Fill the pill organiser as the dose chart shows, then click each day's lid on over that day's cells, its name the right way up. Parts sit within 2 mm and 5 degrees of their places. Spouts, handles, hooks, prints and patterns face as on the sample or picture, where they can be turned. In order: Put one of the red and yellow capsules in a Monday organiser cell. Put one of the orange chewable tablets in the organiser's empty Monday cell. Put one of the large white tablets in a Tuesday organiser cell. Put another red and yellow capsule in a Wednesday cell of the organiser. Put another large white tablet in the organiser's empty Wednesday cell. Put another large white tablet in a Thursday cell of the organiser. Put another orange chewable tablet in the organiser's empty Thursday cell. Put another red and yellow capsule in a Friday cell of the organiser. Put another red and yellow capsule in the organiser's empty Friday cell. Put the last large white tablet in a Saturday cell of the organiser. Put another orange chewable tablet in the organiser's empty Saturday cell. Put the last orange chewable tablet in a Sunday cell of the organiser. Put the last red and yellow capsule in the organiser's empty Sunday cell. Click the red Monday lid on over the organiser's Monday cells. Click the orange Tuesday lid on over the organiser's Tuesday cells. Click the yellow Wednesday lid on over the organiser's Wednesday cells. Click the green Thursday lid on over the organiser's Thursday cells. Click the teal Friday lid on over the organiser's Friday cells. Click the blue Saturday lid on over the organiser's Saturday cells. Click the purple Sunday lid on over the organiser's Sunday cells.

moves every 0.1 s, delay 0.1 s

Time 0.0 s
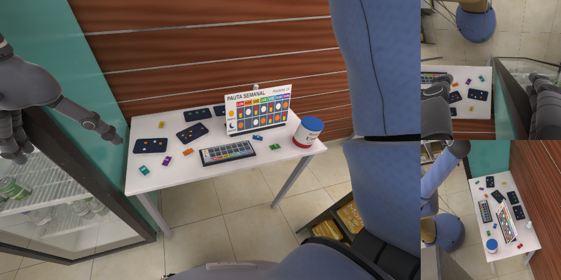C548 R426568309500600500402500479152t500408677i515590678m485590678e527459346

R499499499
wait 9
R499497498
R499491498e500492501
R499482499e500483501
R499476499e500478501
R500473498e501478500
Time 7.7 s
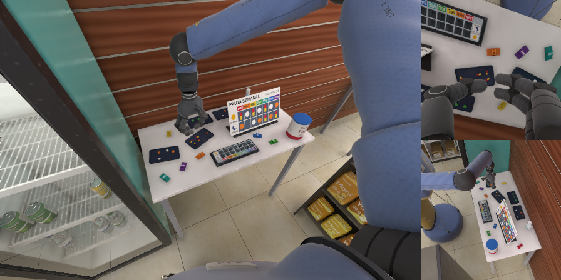C548 R481638391500600500419500441013t500481658i515517660m485517660e577505376

hold
hold
hold
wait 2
R501497503500495500500
R504496507500488500500
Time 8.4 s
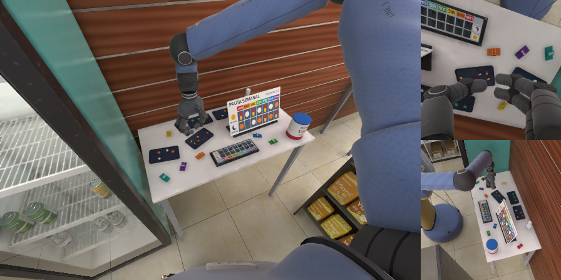C548 R481638391500600500419500441013t500481658i515517660m485517660e577505376

R507500514501480500500
R510505519501473500500e501499499
R511511522500469500500
R511514523500468500500
R512517524500468500500
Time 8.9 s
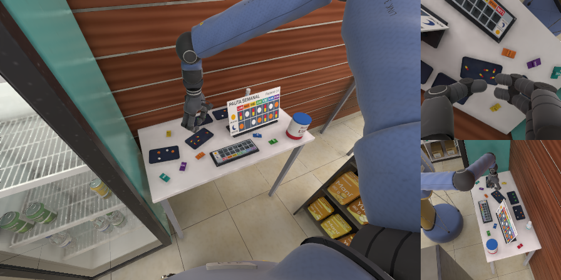C548 R485640400500600500449500414013t500481658i515517660m485517660e578503375

R512519523501468500500e504518506
R511523522501468500500e505525508
R511527521501470500500e507533509
R509530518501475500500e504531508
R507530513501480500500e497525507
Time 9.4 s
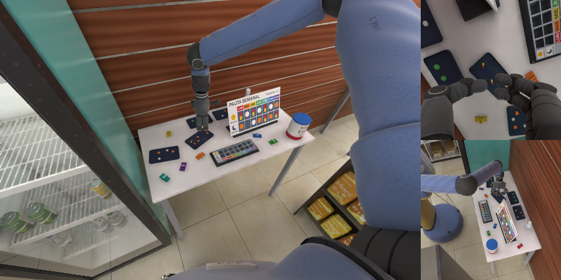C548 R492653413500600499507499400013t500481658i515517660m485517660e580513378

R503524507501487500500e495516505
R501519503501494500500
R500510500
R500504499
R500500499
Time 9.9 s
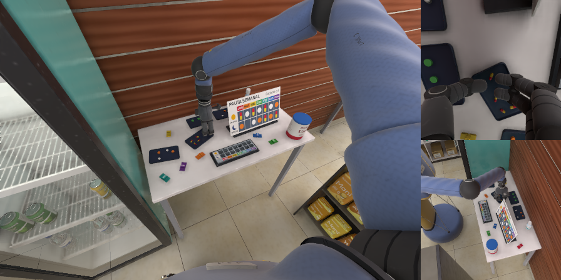C548 R494665417500600500528500404013t500481658i515517660m485517660e579521380

hold
hold
hold
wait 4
R498502499500504500500
R497505499500509500500
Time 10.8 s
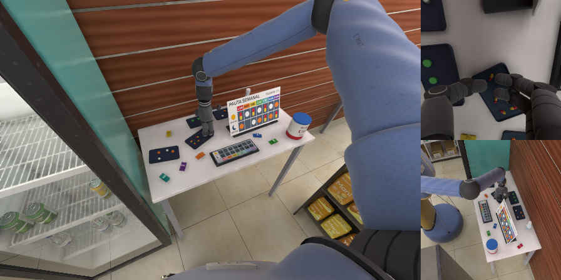C548 R494665417500600500527500404013t500481658i515517660m485517660e579521380

R498508499
R499508499
R500507499
R500504499
R499502499
